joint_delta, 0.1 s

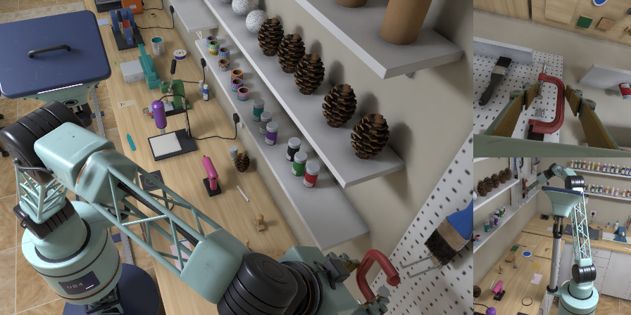R joints -32 29 67 47 66 -76, 713 692 635, -6 75 -66, -100 -9 0, 75. Torso joints 152. Base. Camera 911 338 1352, -63 25 -74, 36 93 1

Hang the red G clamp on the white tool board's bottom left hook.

R488518479508485505490 B500500500
